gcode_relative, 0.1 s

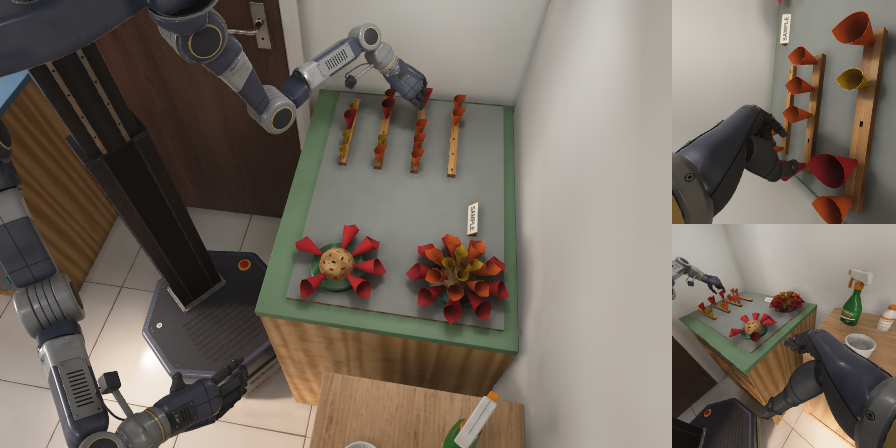R 500 -123 174, -55 42 -72, 52 85 10, 96, tips 15 -12 123, 21 106 124, 4 106 125, -13 107 122, -28 104 102. L 201 720 103, -4 49 -87, -100 1 5, 26, tips 15 -18 125, 15 -75 126, 7 -43 74, -10 -40 66, -21 -40 59. Base. Camera 899 -103 1066, -45 34 -83, 65 76 -5

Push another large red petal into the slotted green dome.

T2 G91 G1 X-5.2 Y9.3 Z-2.5 A1.9 B-0.5 C-1.9 S26.2
